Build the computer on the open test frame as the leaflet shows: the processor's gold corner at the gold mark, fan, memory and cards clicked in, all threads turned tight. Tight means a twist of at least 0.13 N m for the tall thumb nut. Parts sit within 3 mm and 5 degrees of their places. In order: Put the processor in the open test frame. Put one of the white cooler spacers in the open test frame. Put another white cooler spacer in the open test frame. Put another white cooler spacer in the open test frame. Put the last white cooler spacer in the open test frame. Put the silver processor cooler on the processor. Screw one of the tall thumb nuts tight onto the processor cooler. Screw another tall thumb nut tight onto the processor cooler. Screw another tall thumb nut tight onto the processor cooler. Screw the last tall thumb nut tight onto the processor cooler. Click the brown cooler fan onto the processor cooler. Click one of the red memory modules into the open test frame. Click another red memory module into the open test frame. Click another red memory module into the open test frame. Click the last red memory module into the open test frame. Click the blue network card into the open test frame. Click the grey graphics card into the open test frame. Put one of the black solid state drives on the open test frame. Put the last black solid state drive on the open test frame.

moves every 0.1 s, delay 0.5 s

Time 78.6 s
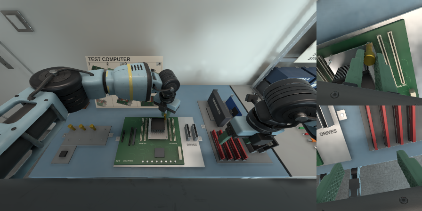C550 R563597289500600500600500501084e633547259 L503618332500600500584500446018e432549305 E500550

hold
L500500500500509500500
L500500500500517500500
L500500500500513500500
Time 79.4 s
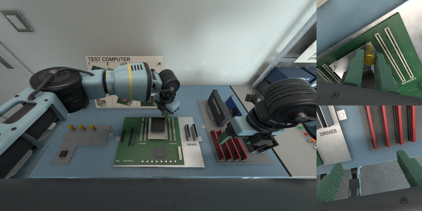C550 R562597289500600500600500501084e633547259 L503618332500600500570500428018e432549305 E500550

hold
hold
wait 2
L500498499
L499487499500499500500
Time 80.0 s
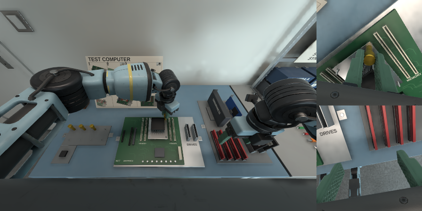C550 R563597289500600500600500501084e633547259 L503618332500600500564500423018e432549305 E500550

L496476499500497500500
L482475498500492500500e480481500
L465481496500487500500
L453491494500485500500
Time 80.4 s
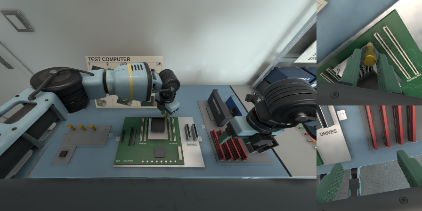C550 R563597289500600500600500501084e633547259 L503618332500600500564500423026e432549305 E500550

L448500493500486500500
L447506493499487500500
L447506493499487500500
L446506494499487501500
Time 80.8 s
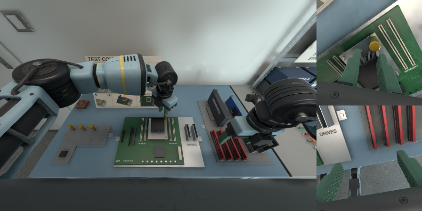C550 R562597289500600500600500501084e633547259 L498609331500600501570500429026e428543305 E500550

L446507494500487501500
L447507493500487500500e457499476
L447506493499487500500
L447506494499487500500
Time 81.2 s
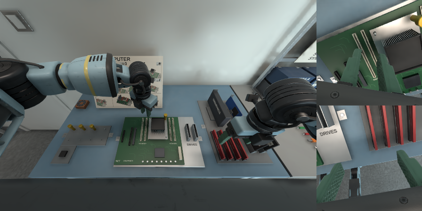C550 R563596289500600500600500501084e633547259 L476609328501600500584500445026e407541301 E500550

L447507493500487500500
L447506493500486500500
L447506494500486500500
L447506494500487501500e473500467
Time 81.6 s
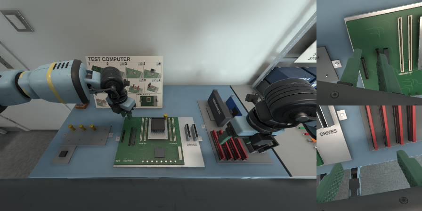C550 R563597289500600500600500501084e633547259 L453612325500600501593500463026e387542292 E500550

L450506494499488501500e476499468
L460505495500490500500e482501473
L471504496500493500500
L485501498500496500500
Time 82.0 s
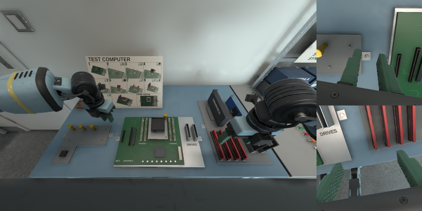C550 R563597289500600500600500501084e633547259 L432614322501600500598500480026e371544278 E500550

hold
hold
hold
hold
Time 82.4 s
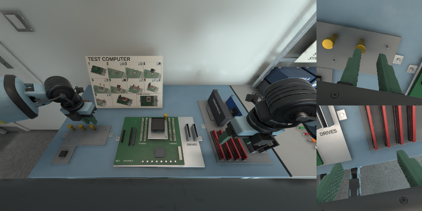C550 R563596289500600500600500501084e633547259 L410617319500600500600500499026e360544264 E500550

L500510500500500500508
L500519500
L500521500
L500516500
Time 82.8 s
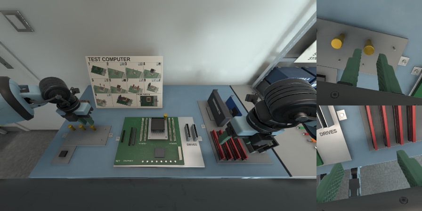C550 R563597289500600500600500501084e633547259 L407617319500600500600500501026e359544262 E500550

L500510500
hold
hold
hold
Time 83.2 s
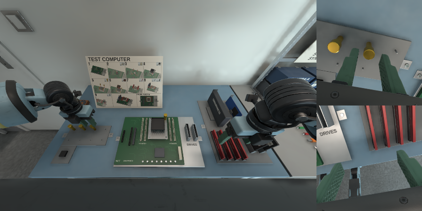C550 R563597289500600500600500501084e633547259 L407622319500600500600500501034e359546262 E500550

L500500500500500500466
hold
hold
hold
hold
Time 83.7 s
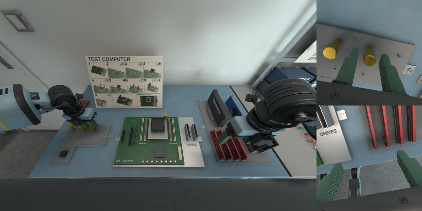C550 R563597289500600500600500501084e633547259 L407626319500600500600500501034e359547263 E500550

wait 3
L500487500
L502474500
L513465498
L525464494e506485510
L538470493500499501500
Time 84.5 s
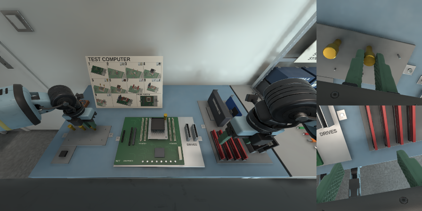C550 R563597289500600500600500501084e633547259 L407626319500600500600500501018e359547263 E500550

L547479491
L552487490
L553493490499500500500
L553496490
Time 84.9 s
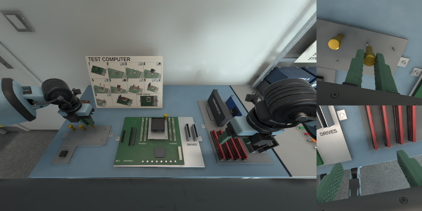C550 R563597289500600500600500501084e633547259 L410616318501600500600499501018e359545263 E500550

L553496490500499500500e533494532
L553496490e536493531
L553495490e540495530
L553496490e542498528
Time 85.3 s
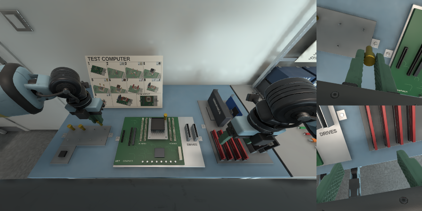C550 R563596289500600500600500501084e633546259 L429606315499600501600500502018e366540272 E500550

L553496491500499499500e544498525
L552503491e548503523
L548510491e545506519
L531517494500500500500
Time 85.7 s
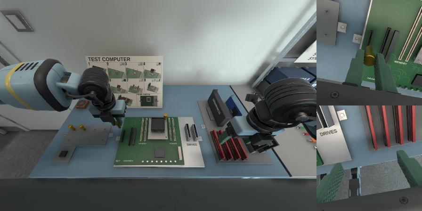C550 R563596289500600500600500501084e633547259 L452604311499600501600501503018e380538287 E500550

L514520498
L503515500
hold
hold
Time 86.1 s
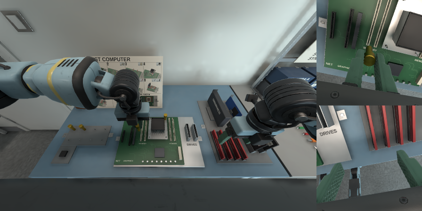C550 R563597289500600500600500501084e633547259 L475604307500600500600500504018e399538298 E500550

hold
L500504500
L500508500
L500510500
